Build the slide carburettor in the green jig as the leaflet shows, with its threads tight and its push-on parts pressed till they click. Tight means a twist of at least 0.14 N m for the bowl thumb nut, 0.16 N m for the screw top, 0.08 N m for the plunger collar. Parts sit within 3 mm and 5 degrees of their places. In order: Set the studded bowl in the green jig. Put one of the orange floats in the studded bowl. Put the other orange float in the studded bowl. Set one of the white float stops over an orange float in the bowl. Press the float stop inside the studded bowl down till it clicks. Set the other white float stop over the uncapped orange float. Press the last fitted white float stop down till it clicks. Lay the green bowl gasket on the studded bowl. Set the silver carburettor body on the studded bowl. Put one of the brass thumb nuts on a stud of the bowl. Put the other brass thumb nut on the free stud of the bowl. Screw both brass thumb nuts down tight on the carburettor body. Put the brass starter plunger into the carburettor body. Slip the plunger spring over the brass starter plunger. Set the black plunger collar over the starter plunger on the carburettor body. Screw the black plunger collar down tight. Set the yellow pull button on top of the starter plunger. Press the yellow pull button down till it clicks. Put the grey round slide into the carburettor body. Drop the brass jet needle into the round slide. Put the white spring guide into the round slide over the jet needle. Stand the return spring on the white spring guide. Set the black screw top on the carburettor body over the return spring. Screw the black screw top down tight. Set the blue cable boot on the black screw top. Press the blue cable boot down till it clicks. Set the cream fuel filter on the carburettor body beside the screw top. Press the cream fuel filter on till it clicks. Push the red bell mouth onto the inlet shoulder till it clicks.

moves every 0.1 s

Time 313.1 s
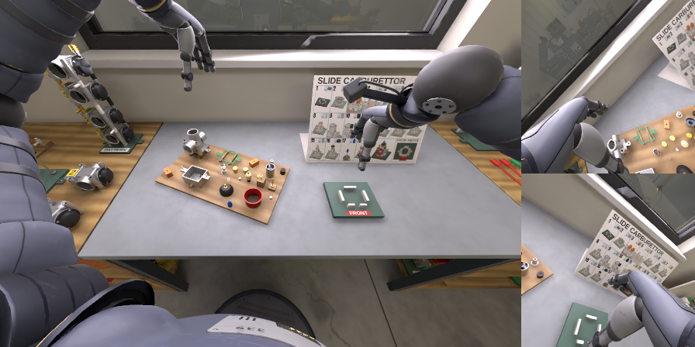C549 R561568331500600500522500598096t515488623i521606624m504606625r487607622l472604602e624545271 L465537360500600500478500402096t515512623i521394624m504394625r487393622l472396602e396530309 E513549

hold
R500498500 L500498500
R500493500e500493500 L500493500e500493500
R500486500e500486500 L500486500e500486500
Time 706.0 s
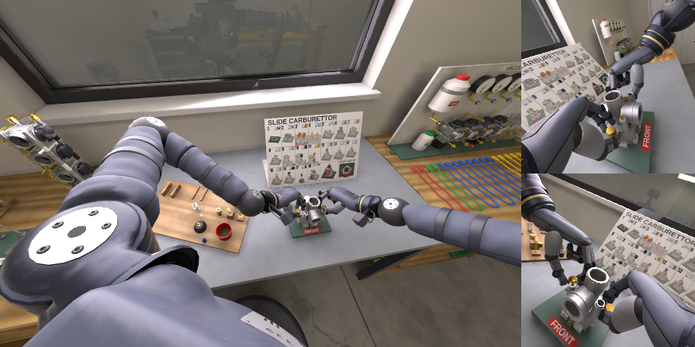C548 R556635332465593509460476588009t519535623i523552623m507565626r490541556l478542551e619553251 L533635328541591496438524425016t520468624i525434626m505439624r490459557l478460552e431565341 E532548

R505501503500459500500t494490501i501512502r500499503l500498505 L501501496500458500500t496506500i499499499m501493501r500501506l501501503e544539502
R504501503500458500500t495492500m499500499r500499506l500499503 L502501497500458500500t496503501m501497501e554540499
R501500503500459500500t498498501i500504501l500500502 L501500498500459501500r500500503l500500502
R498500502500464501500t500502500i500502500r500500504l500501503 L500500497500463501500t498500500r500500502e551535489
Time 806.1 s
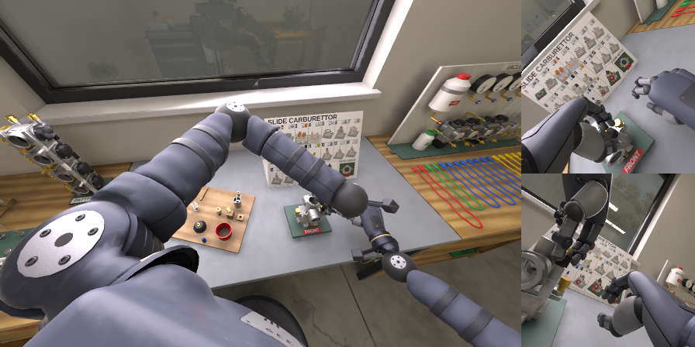C548 R580637332484570570505430571023t515528624i524566625m506566626r490540566l479539560e621594214 L555623325500600500485500401019t515471624i524436626m506436625r490460565l479461559e484555342 E532548

L500500500500488500500t500495500m500504500
L500501500500496500500t500497499i500502499
L500501500500511500500t501489496i499505498m499505497r500500498l500500498
L499500500500529500500t502482494i498509497m500508496r500500497l501500497e479487508
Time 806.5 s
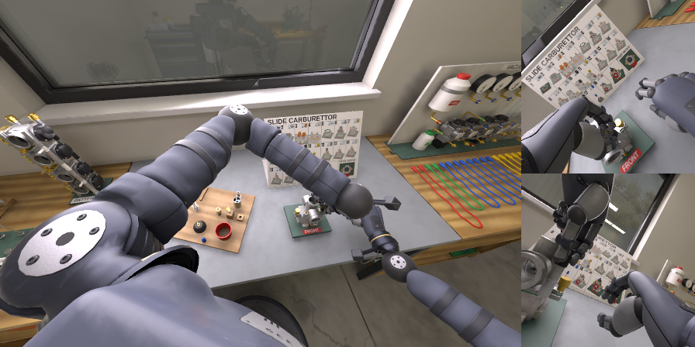C548 R580637332484570570505430571023t515528624i524566625m506566626r490540566l479539560e621594214 L555624325500600500492500400013t515467624i524440625m506439626r490459566l479461559e485556341 E532548

L499500500500541500500t502480493i498509497m500509496
L499499500500545500500i498510496m500509496r500500497l501499497
L499499501500546500500m499510496r500500497e462488508
L499500501500546500500l500500498
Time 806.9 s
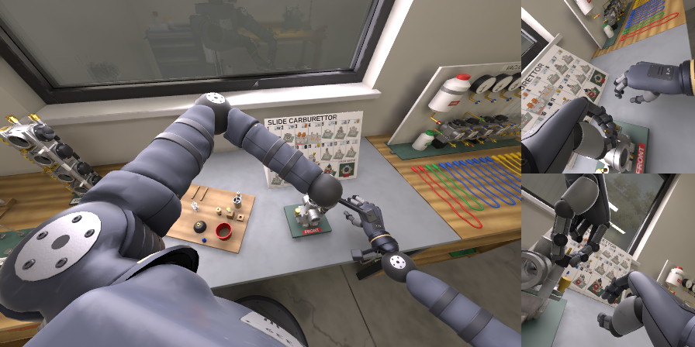C548 R580638332484570570505430571023t515528624i524566625m506566626r490540566l479539560e621594214 L555624325499600500432500426010t516466624i523442625m506440625r490459561l479460555e471551345 E532548

L499500501500545500500t500481493i499509497r500500497l500500498e468485504
L499500501500545500500
L500499501500536499500r500499497l500499498e487480500
L500499502499518499500
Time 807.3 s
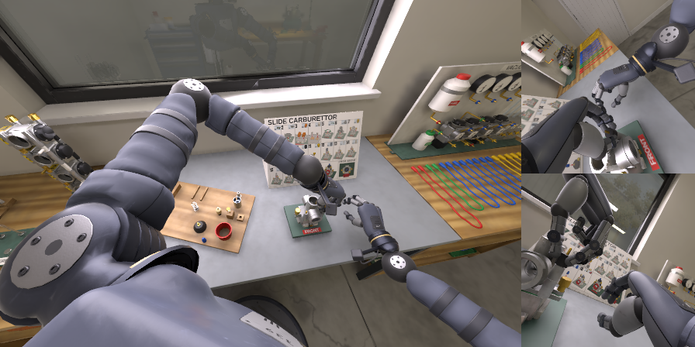C548 R580638332484570570505430571023t515528624i524566625m506566626r490540566l479539560e621594215 L554624325499600501403499474009t517465624i524443625m505440625r490460559l479460553e461544346 E532548

hold
Lt499481493r499499498l500499499
hold
L500500501500499500500t499490497i499504499m500505498r500499500
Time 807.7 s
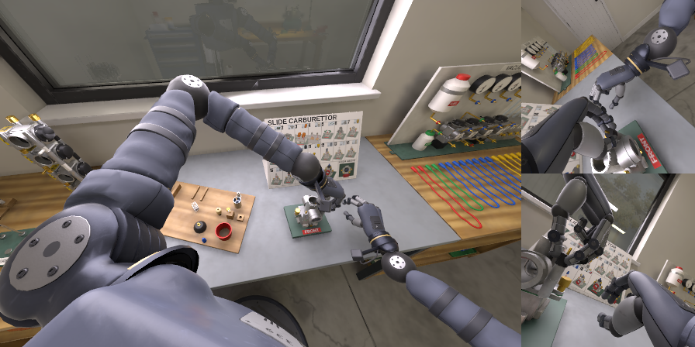C548 R580638332484570570505430571023t515528624i524566625m506566626r490540566l479539560e621594215 L554624325500600500401500483009t517465624i524443625m505440625r490458557l478459552e461543346 E532548

L500500500500496500500t501500500i500501500m500501500r501501501l500501501
L500500500500486500500t500502500i500499500m500498500
L500500500500473500500t500503500i500498500m500497500
L500500500500464500500t500503500i500497500m500496500
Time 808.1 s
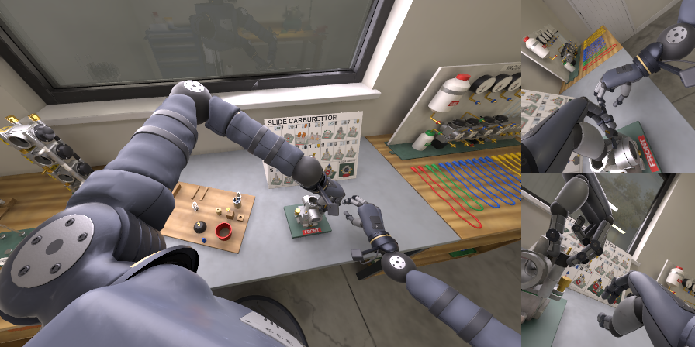C548 R580638332484570570505430571023t515528624i524566625m506566626r490540566l479539560e621594214 L554624325500600500407500463014t517468624i525441625m505438625r491459557l478460552e462547346 E532548

L500500500500460500500e526513497
L501500499500460500500t500501500i500498500m500499500
L501499499501460500500
L500500499501460501500i500498500r500500501l501500501e536509492
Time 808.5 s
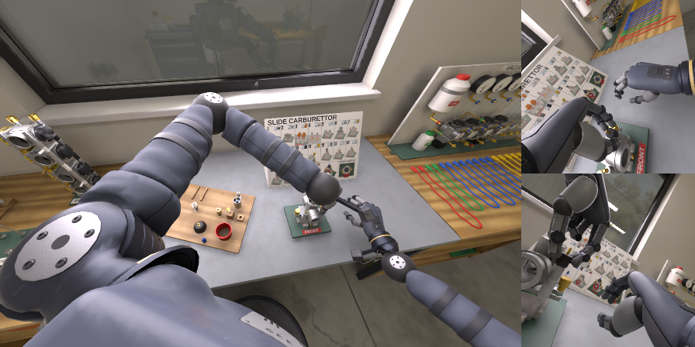C548 R580638332484570570505430571023t515528624i524566625m506566626r490540566l479539560e621594214 L555624325501600500443500418018t517470624i525438625m505436625r491459557l478460552e473553345 E532548

L500500499500460501500t499501500i499498500r499500503l501501504
L501500499500469500500i499498500m501500500r499501503
L500500499500484500500r499499505l500500502
Lt499501500i500499500r500500505l500500502
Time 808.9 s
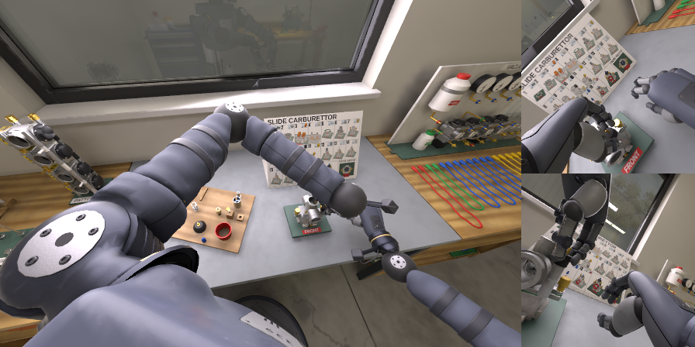C548 R580637332484570570505430571023t515528624i524566625m506566626r490540566l479539560e620594215 L554623325501600500483500401019t516470624i524436625m506436625r490460561l479461556e483556342 E532548

L499500500500500501500m500499500
Lr500501503l500500502
Ll500500502
L500500500500496500500t500496500i500505500m500505500
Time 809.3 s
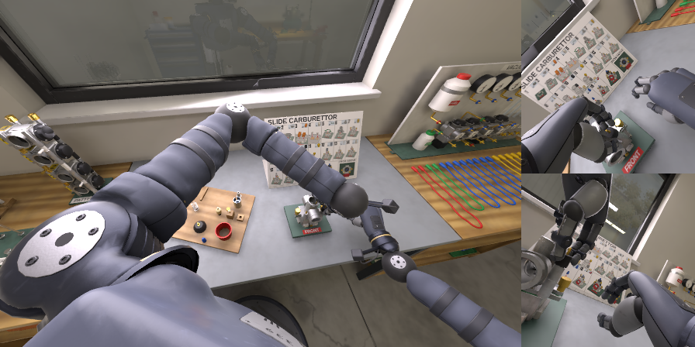C548 R580637332484570570505430571023t515528624i524566625m506566626r490540566l479539560e621594214 L555624325500600500483500401021t515471624i524436625m506435625r490460566l478461558e484556342 E532548

L500500500500489500500m500505500
L500500500500489500500t500496500i500505500m500505500l501500501
L500500500500496500500i500501500m500501500
L500500500500511500500t500495499i499503499m500502499r500500499l501500500e493493503
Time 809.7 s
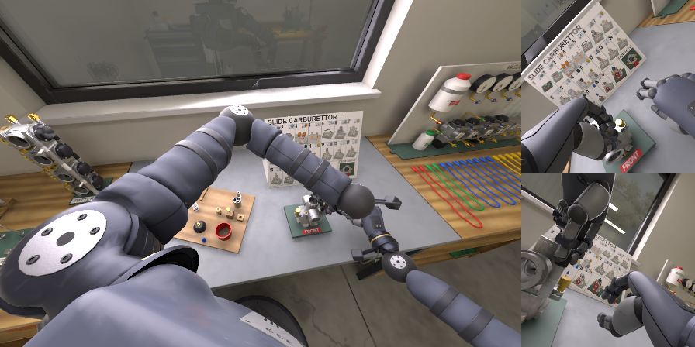C548 R580638332484570570505430571023t515528624i524566625m506566626r490540566l479539560e621594214 L554624325500600500494500400013t515468624i524440626m506439626r490460566l479461559e486557341 E532548

L500500500500529500500t501490497i499505498m500505498r500500497l500500497
L499500500500541500500t501487496i499506498m500507497
L499500500500545500500m500506497r500500497l501500497e462486511
L500500500500545499500t501486495i499507498m500508497r500500497l501499498
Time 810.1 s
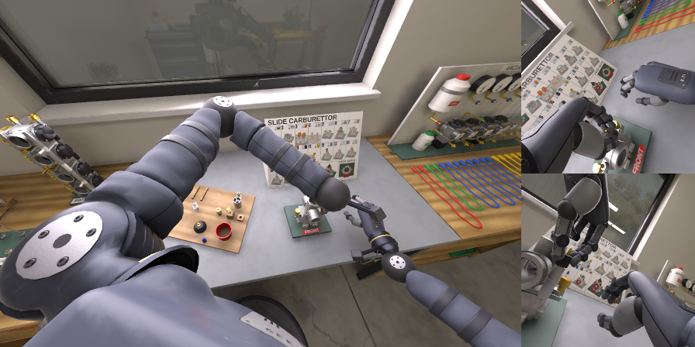C548 R580638332484570570505430571023t515528624i524566625m506566626r490540566l479539560e621594214 L555624325499600500445500416010t516466624i524441625m506440625r490460563l479461557e475553345 E532548

L500499500500545499500t501484494i498508497l501499498e464485506
L499499500499545500500t501482493i498509497m500509496r500500497l500500498
L500500500499546500500t501484495i498508498m500508497r500500497l500500498
L500500500500536499500t501483494i498509497m499509496l500500498
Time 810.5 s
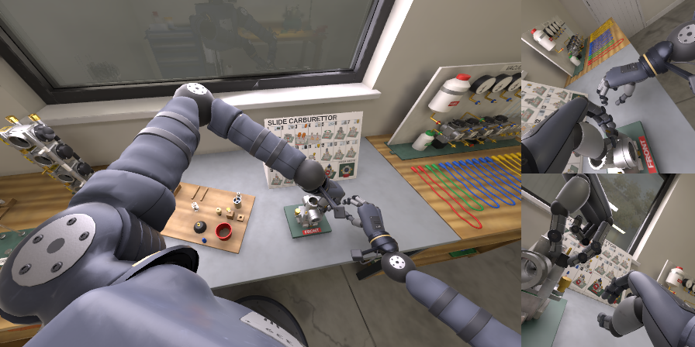C548 R580638332484570570505430571023t515528624i524566625m506566626r490540566l479539560e621594214 L554624325499600500408499460009t516465624i524441625m506440625r490460560l479460554e462546346 E532548

L500499500500517499500t501481493m499510496r500499497l500499498
Lt500484494i499508497m500508496l500499498
Lt500488496i499506498m500506497
L501500500500500500500r500499499l500499499
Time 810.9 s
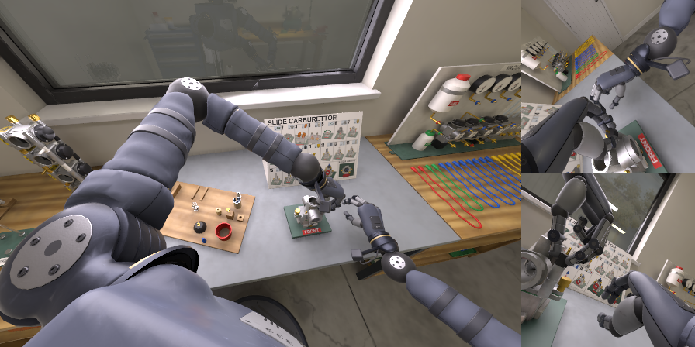C548 R580638332484570570505430571023t515528624i524566625m506566626r490540566l479539560e620594214 L554624325500600500402500483009t516466624i524442625m506441625r490460557l478459552e460544346 E532548

hold
L500499500t500487496r500498499
L500500500500499500500t500493498i500503499m500503499r500499500
L500500500500496500500t501500500i500501500m501500500r500501500
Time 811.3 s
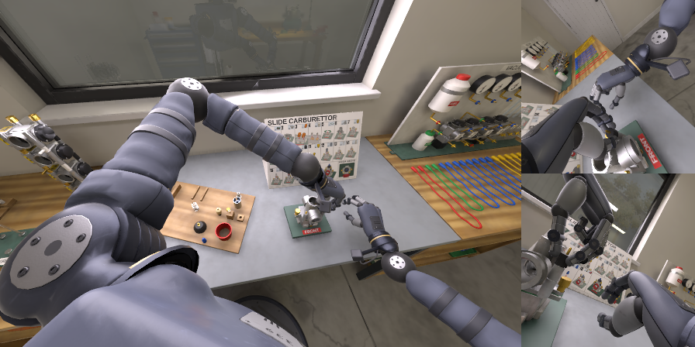C548 R580638332484570570505430571023t515528624i524566625m506566626r490540566l479539560e621594214 L554624325500600500402500482010t516466624i524442625m506441625r490458556l478458551e460545346 E532548

L500500500500486500500t500501500i500498500m500498500e504505500
L500500500500473500500t500502500i500497500m500497500
L500500499500464500500t500503500i500496500m499497500
L501500500500460500500e525513498
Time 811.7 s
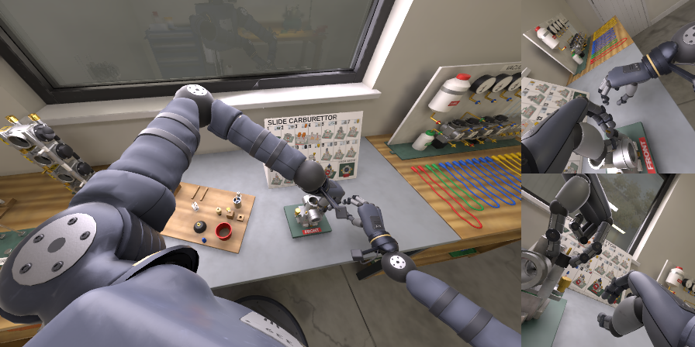C548 R580638332484570570505430571023t515528624i524566625m506566626r490540566l479539560e621594214 L554624325500600500410500457015t516469624i524439625m506438625r490459556l478458551e464549346 E532548

L501500500500460500500
L501500499500460500500t500501500i500498500m501499500r500500503l500502503
L500500499500460501500m501499500l500501503e535510492
L500500499500460501500t499501500m501499500r500500507l501502506
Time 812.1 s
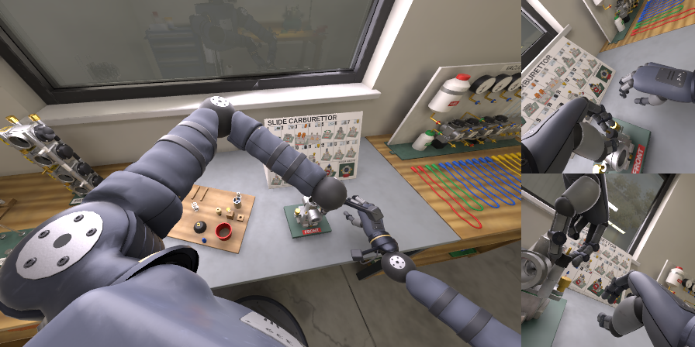C548 R580638332484570570505430571023t515528624i524566625m506566626r490540566l479539560e621594214 L555624325500600499456500410019t516471624i524436625m506436625r490460559l478460553e477554344 E532548

L500500500501469501500l500501503
L500501499500484501500m500499500r500501503
Lr500500502l500500502
L499500500500500500500r500500502
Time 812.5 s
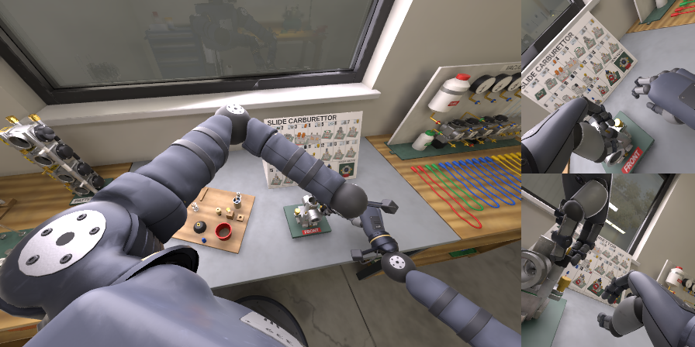C548 R580638332484570570505430571023t515528624i524566625m506566626r490540566l479539560e620594215 L555624325500600500483500401021t515471624i524435625m506435625r491460563l478461556e484557342 E532548

hold
Ll501500502
L500500500500496500500t500495500i500505500m500505500
L500500500500489500500
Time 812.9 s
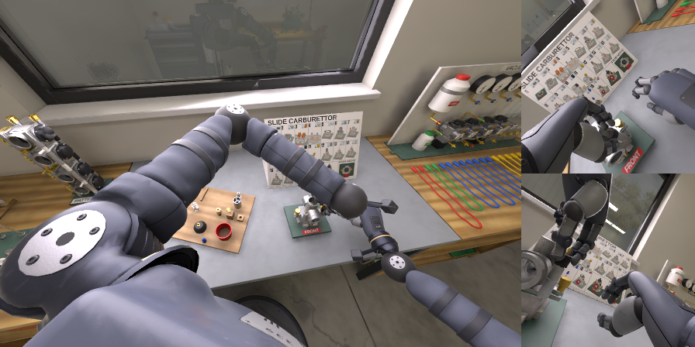C548 R580638332484570570505430571023t515528624i524566625m506566626r490540566l479539560e620594214 L555624325500600500483500401021t515471624i524436625m506435625r491460565l479461559e484557342 E532548

L500500499500489500500i500506500m500505500
L501500500500496500500t500498499i499502499m500501499e505499498
L500500500500511500500t501490497i499505498m500505498r500500499l500500498e492492504
L500500500500529500500t502482494i498508497m500508496r500500497
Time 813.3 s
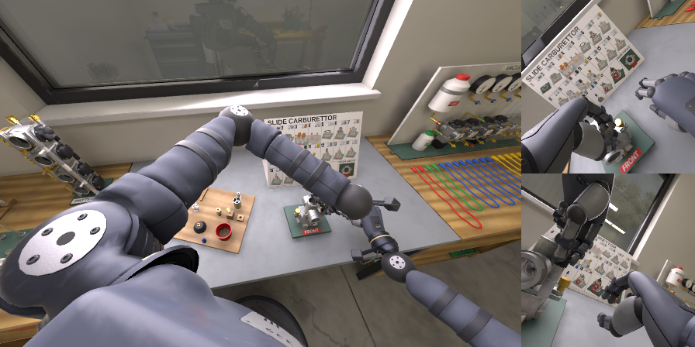C548 R580638332484570570505430571023t515528624i524566625m506566626r490540566l479539560e620594214 L555624325500600500488500401013t515467624i524440625m506439625r491460565l479461559e485557341 E532548

L499500500500541500500t503480493i499509497m500509496l500500497
L499499500500545500500t502483494r500500497e462485511
L499499501500546500500t501486495i499506498m499507497r500500497l501500498
L500500501500545500500t500484495i498507498m499508497l501499498e462486507
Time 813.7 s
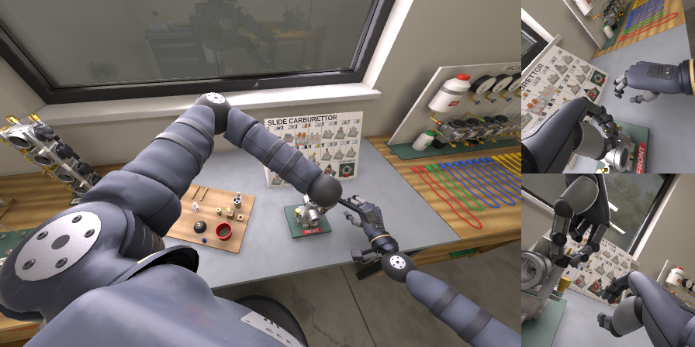C548 R580638332484570570505430571023t515528624i524566625m506566626r490540566l479539560e621594214 L555624325499600500432500427010t516466624i524441625m507440625r491460562l479461556e471551345 E532548

L500500500500545499500t501482493i498508497m499509496r499500497l501499498
L499500501499545500500t501481493i498509497l500500498e478481501
L500499501499535500500r500499497l500500498
L500499501500517499500t500482493l500500498
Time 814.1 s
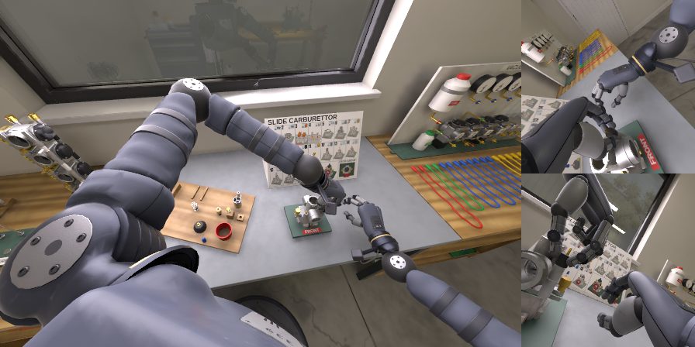C548 R580638332484570570505430571023t515528624i524566625m506566626r490540566l479539560e621594214 L554624325499600500402499479010t516466624i524441625m506440625r490460559l479460554e461544346 E532548

L501499501500505499500
Lt500484495i499507498m500508497r499499498l500499498
Lt499486496m500507498
Lt499487496i499506498m500506498r499499499
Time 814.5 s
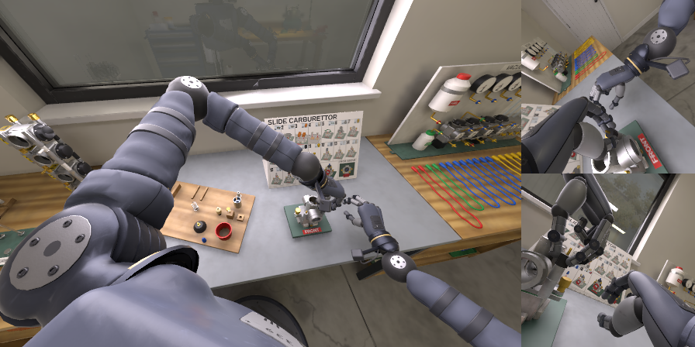C548 R580637332484570570505430571023t515528624i524566625m506566626r490540566l479539560e621594214 L555624325500600500401500483010t516466624i524441625m506440625r490459556l478459551e461544346 E532548

L500500500500498500500t499493498i499503499m500503499
L500500500500495500500t500499500i500499500m500500499r501500501l500501501
L500500500500487500500t501501500i500498500m500498500
L500500500500473500500t501502500i500497500m500497500
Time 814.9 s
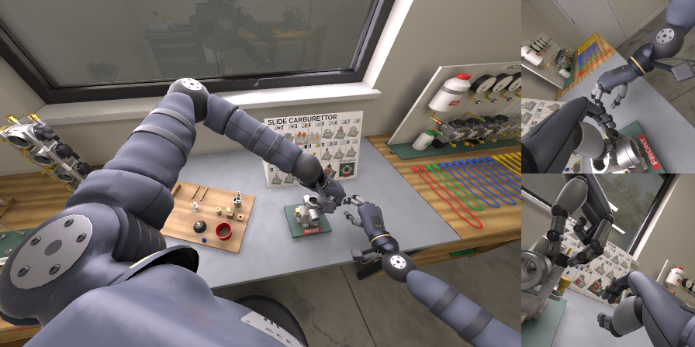C548 R580637332484570570505430571023t515528624i524566625m506566626r490540566l479539560e621594214 L554624325500600500402500478013t515468625i524440625m506439625r490458557l478459552e461545346 E532548

L500501500500464500500t501502499i500497500m500497500e518514499
L501500500500460500500t500502499
L501500499500460500500i500498500r500501501l501500501
L500501498500460501500r499501502e534510494
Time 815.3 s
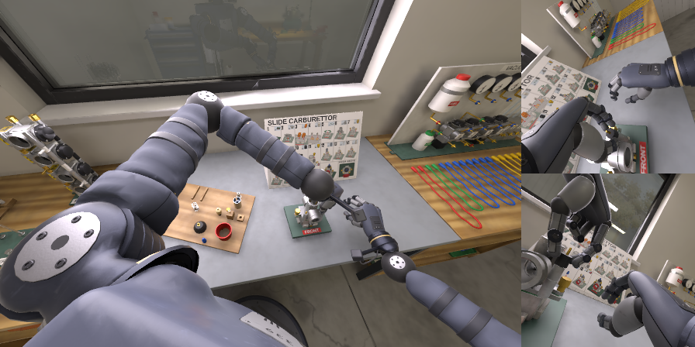C548 R580638332484570570505430571023t515528624i524566625m506566626r490540566l479539560e621594214 L555624325501600500431500427019t516470624i524437625m506436625r491459557l478460552e469552346 E532548

L500500499500460501500r500502503l500500503
L500500500500460501500t499501501i500499500m500499500r500500506l500500503
L500500499501469501500r500500505l500501502
L500500499501484500500l500500502
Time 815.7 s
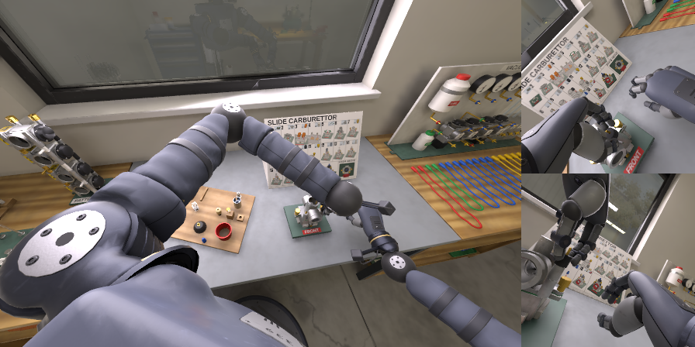C548 R580638332484570570505430571023t515528624i524566625m506566626r490540566l479539560e620594214 L555624325500600500479500402021t515471624i524436625m506435625r491460563l478460555e482557342 E532548

Lr499500502l500500502
Lr500500502l500500502
Lr500500502l500500502
L500500500500497501500t500494500i500505500m500505500l501501502
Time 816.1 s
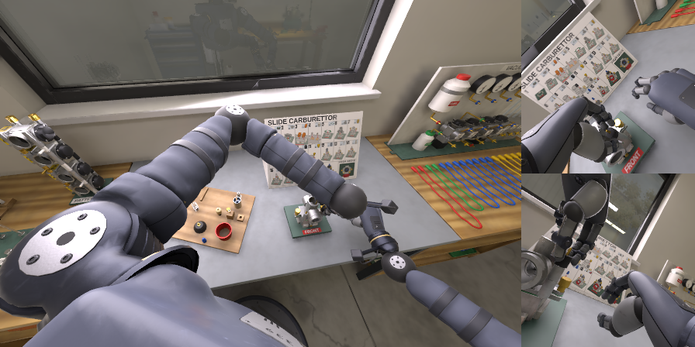C548 R580638332484570570505430571023t515528624i524566625m506566626r490540566l479539560e621594214 L555624325501600500483500401021t515471625i524436625m506435625r490460565l478460557e484557342 E532548

L501500500500489501500e509500497
L500500499500489500500i500505500m500505500
L500500500500496500500t500495498m500501499
L500500500500511500500t502488496i499505498m500505497r500500498l500499498
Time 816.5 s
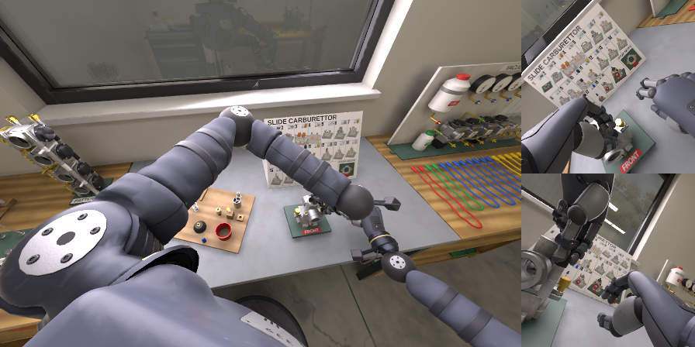C548 R580638332484570570505430571023t515528624i524566625m506566626r490540566l479539560e620594214 L554624325500600500494500400013t515467625i524440626m506439626r490460566l479461559e486558341 E532548

L500500500500529500500t503481493i498509497m500509496r500500497l500500497
L499499500500541500500t503480492i498509496m500509496e466485512
L499499501499545500500t502480493r500500497l501500498
L500499501499545500500t501481493i498509497m499509496r500500497l501499498e461486509
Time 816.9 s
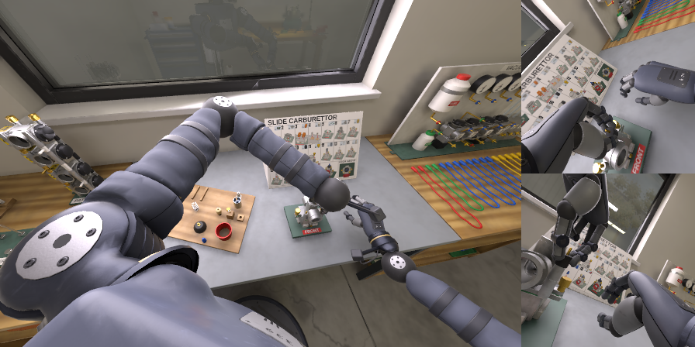C548 R580638332484570570505430571023t515528624i524566625m506566626r490540566l479539560e621594214 L555624325499600500445499417010t516465624i524441625m506440625r490460563l479461556e474553345 E532548

L500499500500545499500l501499498
L500499500500545499500r500500497l500500498e468484504
L500500501499545500500
L501499501499535500500t500481493r500500497l500500498
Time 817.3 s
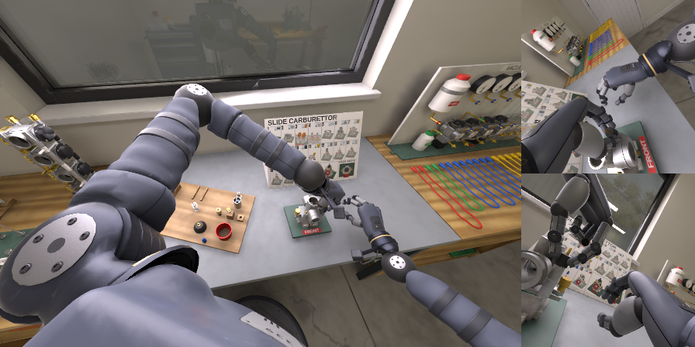C548 R580638332484570570505430571023t515528624i524566625m506566626r490540566l479539560e621594214 L554624325499600500405499468009t516465624i523441625m505440624r491460560l479460554e462547346 E532548

L501499501500518499500
hold
Lt498487496i500506498m500506498r499499499l500499499
L500499500t498485495i499507497
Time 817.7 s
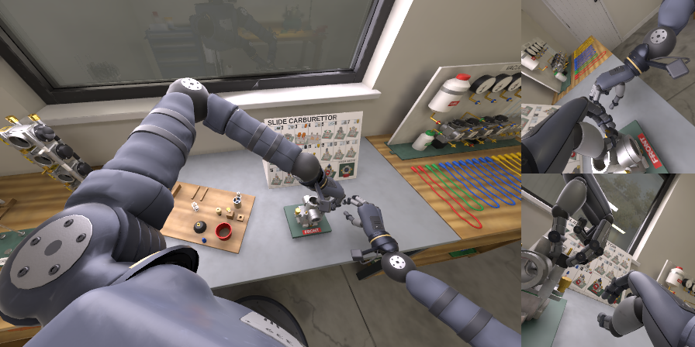C548 R580638332484570570505430571023t515528624i524566625m506566626r490540566l479539560e621594214 L554624325500600500401500484009t516465624i523441625m505440625r491460558l479460552e460545346 E532548

L500499500500498500500t499492498i499504499m500503499
L500500500500495500500t501500500i499500500m500500499r501501500l500501501
L501500500500486500500t501501500i500498501m500498500
L501500500500473500500t501502500i500497500m500497500e510510500
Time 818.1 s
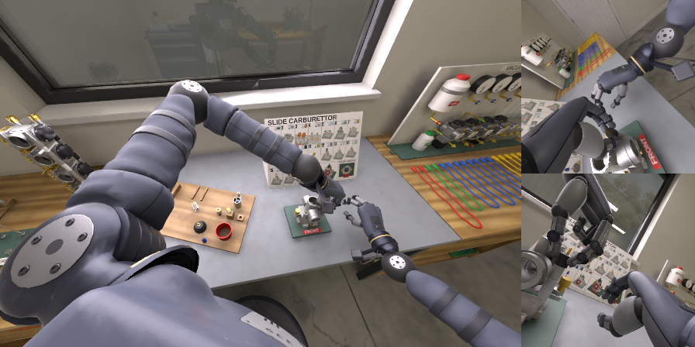C548 R580638332484570570505430571023t515528624i524566625m506566626r490540566l479539560e621594214 L554624325500600500402500478012t516467625i523440625m505440625r490460557l478460552e461547346 E532548

L500500499500464500500t500502499i500496500m500496500
L500500499500460500500m500498500
L501500499500460500500t501500499e529514496
L501500499500460500500t500501500r500500501l501500501
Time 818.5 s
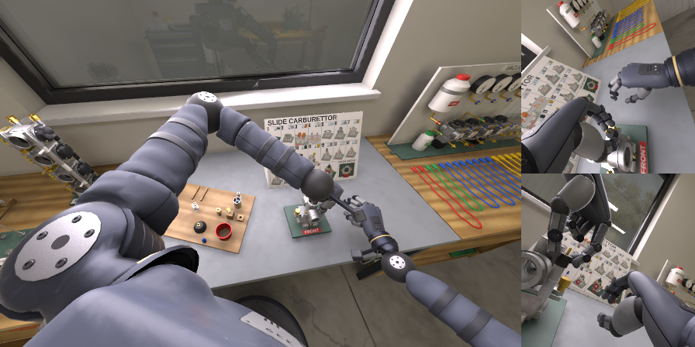C548 R580638332484570570505430571023t515528624i524566625m506566626r490540566l479539560e621594214 L555624325500600500426500432018t516469624i523436625m505436625r491460558l478460553e469552346 E532548

L500501499500460501500m500499501r499500503l501501502e535511492
L500501499500460501500r499500503
L500500499501469501500m501499500e529506491
L500500499501484501500t499501501i500499500r500500502l500500502
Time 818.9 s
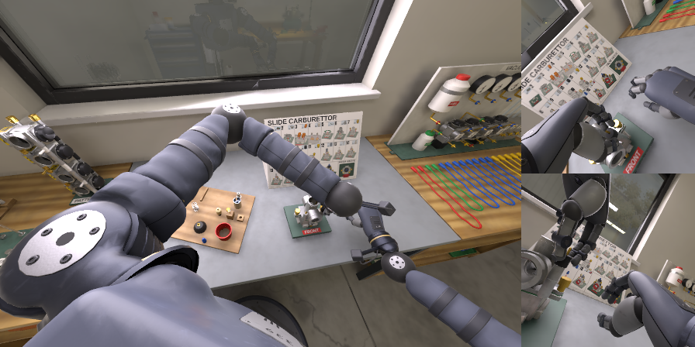C548 R580638332484570570505430571023t515528624i524566625m506566626r490540566l479539560e620594214 L555624325501600500479500402019t516470624i523436626m506436625r490461560l479461555e483557342 E532548

Lr500500502l500499504
Lt499501500r500500502
L499501500r500500502
Lr500500502l500500502
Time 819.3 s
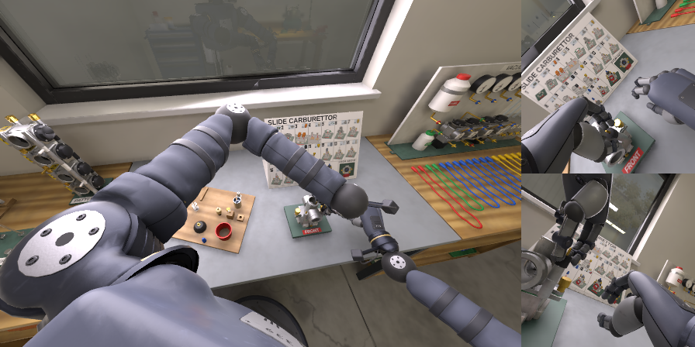C548 R580638332484570570505430571023t515528624i524566625m506566626r490540566l479539560e621594214 L555624325500600500483500401021t515471624i523435626m506435625r490461563l479460558e484556342 E532548

Lr500500502
L500501500
Lr500499501
Lr500499501
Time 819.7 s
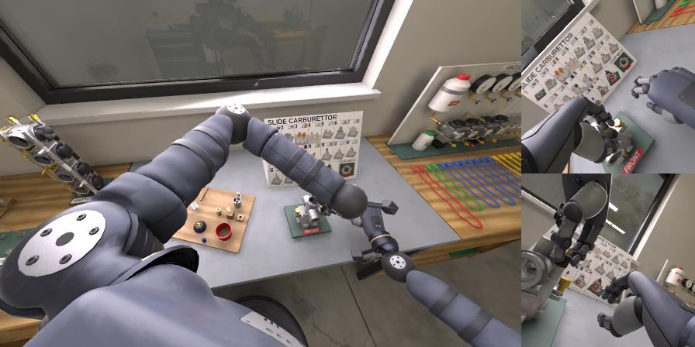C548 R580638332484570570505430571023t515528624i524566625m506566626r490540566l479539560e621594214 L555624325500600500483500402021t515471624i523435626m506435625r490460565l478461560e484556342 E532548

hold
Lr500500501
L500500500500499500500t500497500i500505500m500504500
L500500500500493500500t500496500
L500499500500487500500t500496500i500506500m500504500
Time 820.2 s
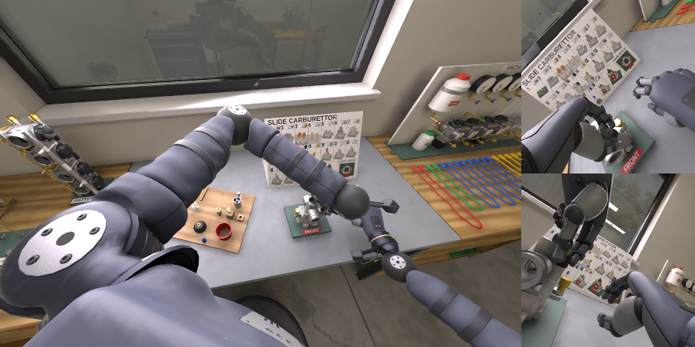C548 R580638332484570570505430571023t515528624i524566625m506566626r490540566l479539560e621594214 L555624325500600500489500401015t515469624i523439626m506438625r490460566l478461560e485557341 E532548

Lt500496500m500504500
L500500499500502500500t500498499i500502499m500501499
L500500499499521500500t501490497i499505498m499505498r500499498l500500498
L499500500499536500500t502483494i499509497m499508496r500500497e470488511
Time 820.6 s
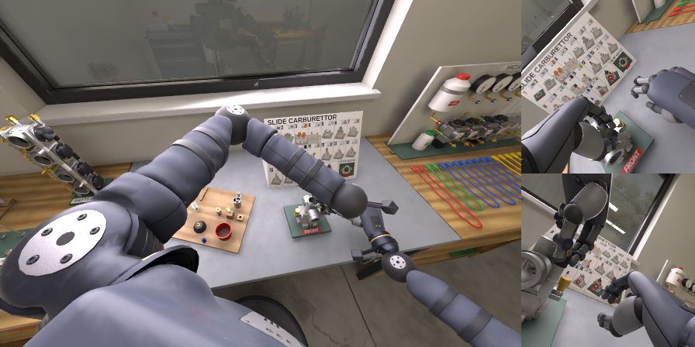C548 R580638332484570570505430571023t515528624i524566625m506566626r490540566l479539560e620594214 L555624325499600500482500402012t515467624i523441625m506439625r490460566l478461559e484557342 E532548

L499499501500544499500t502481493i499510496m499509496l501500497
L499499500500545499500t501481493i498510496m500510496r500500497e462484510
L499499500500545500500r500500497l501499498
L499499501500545500500i498509497l501500498
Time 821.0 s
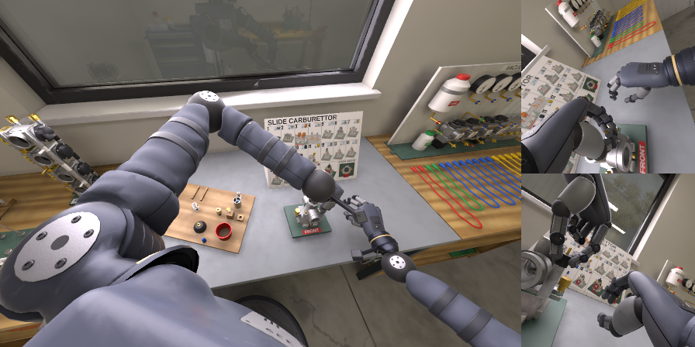C548 R580638332484570570505430571023t515528624i524566625m506566626r490540566l479539560e621594214 L555625325499600500426499432010t516466624i523442625m506440625r490460562l479460556e469551346 E532548

L499500501500546499500r500500497l500500498e470485503
L499500501500543499500
L500499501500527499500r500500497l500500498
hold
